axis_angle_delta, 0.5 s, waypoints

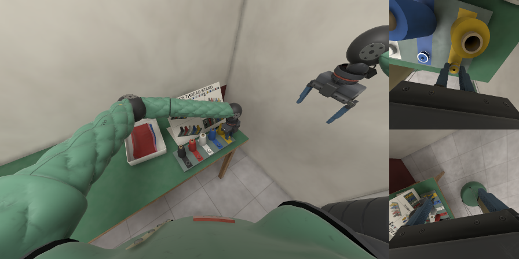R 442 -515 412, 0 0 -100, -95 -30 0, 110. L 611 -309 56, -10 -4 -99, 43 -91 0, 23. Base. Head -8 50. Camera 137 -20 746, 63 -9 -77, -14 -99 0

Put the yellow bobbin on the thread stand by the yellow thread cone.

right position: 0.0 0.0 0.0
left position: -0.1 0.0 -2.0; rotation: -0.65 -0.74 -0.17 0.1; gripper: 1.8
base: 0.0 0.0 0.0
